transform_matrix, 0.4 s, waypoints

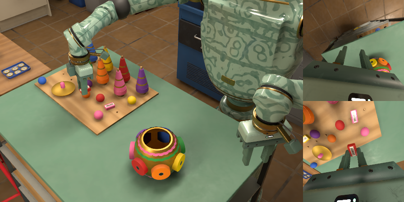R 574 -340 979, 7 -3 -100, 28 96 -1, 21. L 501 295 1057, 1 0 -100, 81 -59 1, 40. Base. Camera 1050 468 1700, -54 -53 -65, -69 72 -2
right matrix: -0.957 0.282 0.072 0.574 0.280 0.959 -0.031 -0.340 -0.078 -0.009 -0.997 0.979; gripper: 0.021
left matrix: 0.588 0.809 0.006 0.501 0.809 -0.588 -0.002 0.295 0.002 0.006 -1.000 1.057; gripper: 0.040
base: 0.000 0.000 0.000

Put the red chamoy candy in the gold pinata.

right matrix: -0.997 0.004 0.076 0.581 0.004 1.000 0.010 -0.193 -0.076 0.010 -0.997 0.998; gripper: 0.000
left matrix: 0.588 0.809 0.006 0.501 0.809 -0.588 -0.002 0.296 0.002 0.006 -1.000 1.056
